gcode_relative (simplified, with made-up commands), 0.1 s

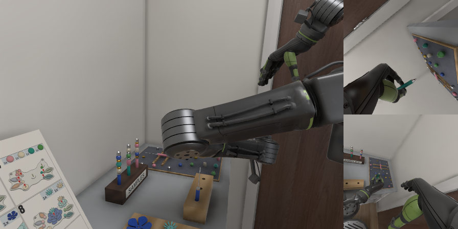R 294 43 368, 0 0 -100, 100 0 0, 96, tips 15 -12 123, 21 106 124, 4 106 125, -13 107 122, -28 104 102. L 458 161 155, 87 49 -7, -49 87 0, 0, tips 15 -36 124, 16 -57 125, 7 -44 63, -10 -42 56, -22 -42 51. Base. Camera -86 693 404, 82 -54 -21, -55 -84 3

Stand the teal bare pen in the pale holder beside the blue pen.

M100 (base) -0.5 0.0 0.2
